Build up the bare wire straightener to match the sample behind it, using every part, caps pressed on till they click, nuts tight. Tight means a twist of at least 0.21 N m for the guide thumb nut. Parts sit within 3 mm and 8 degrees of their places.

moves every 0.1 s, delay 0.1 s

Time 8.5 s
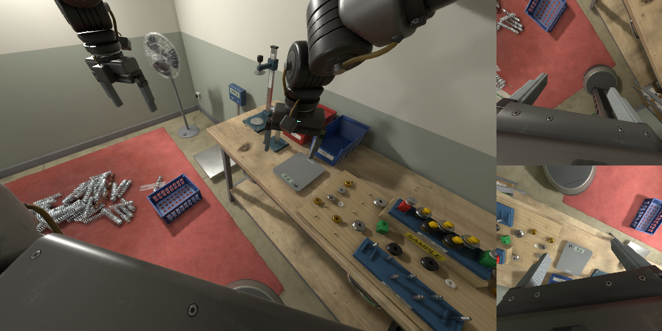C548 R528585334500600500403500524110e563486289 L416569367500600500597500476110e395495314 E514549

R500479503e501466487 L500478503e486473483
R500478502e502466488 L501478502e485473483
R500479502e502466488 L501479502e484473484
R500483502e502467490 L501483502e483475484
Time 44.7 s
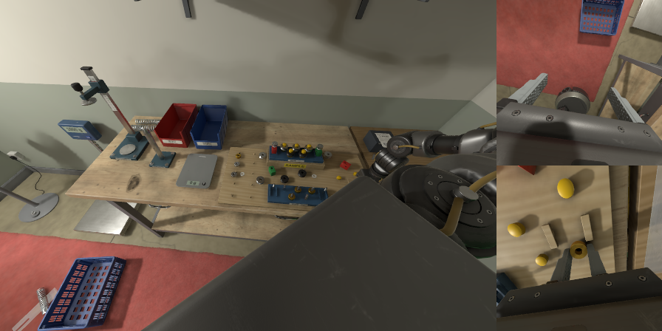C551 R630674351500600500599500490028e637563311 L283628219499600501509499600110e345543212 E468552

R478472497
R464470493
R452473491e508495477
R447479491e506499483
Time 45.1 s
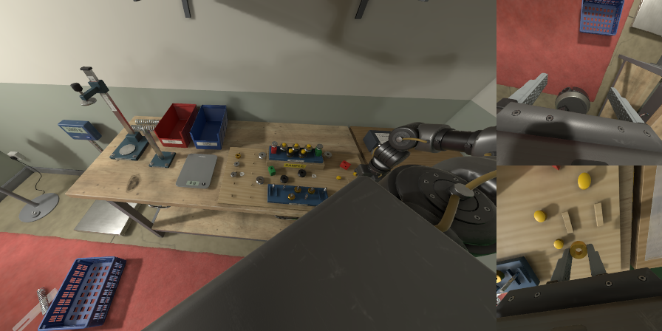C551 R619663348500600501599500490028e638560307 L283628219499600501509499600110e345543212 E468552

R444484491
R444488491
R444490490
R444490490
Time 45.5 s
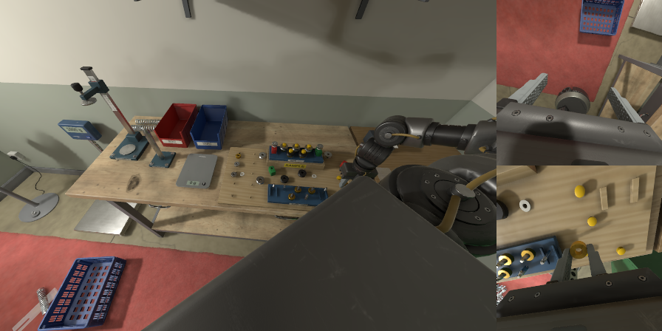C551 R600657345501600501599500490028e637560311 L283628219499600501509499600110e345543212 E468552

R443491490
R443494490
R443499489
R444503490
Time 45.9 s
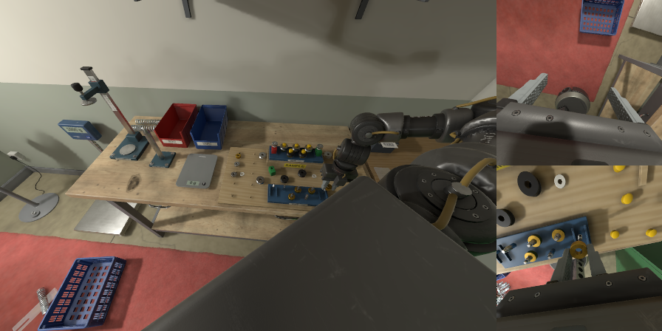C551 R579654340500600501599500490028e629560326 L283628219499600501509499600110e345543212 E468552

R454512492
R467520495e480505524
R483520497e493503509
R494512500500500501500e504501495
